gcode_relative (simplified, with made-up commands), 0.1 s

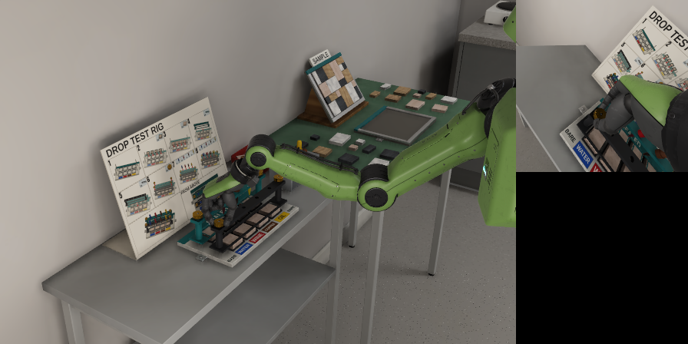R 710 -178 96, 0 0 -100, 100 -6 0, 10, tips 15 29 124, 15 65 125, 7 44 64, -10 42 56. Base. Camera 427 1174 972, 12 -87 -47, -99 -13 0

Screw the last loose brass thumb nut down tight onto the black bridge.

G91 G1 X0.0 Y0.0 Z0.0 A0.0 B0.0 C0.0 S0.0
M100 (thumb) -0.7 -9.4 2.1
M100 (index) -1.1 9.4 2.1
M100 (middle) 0.0 0.0 1.0
M100 (ring) 0.0 -0.1 1.2
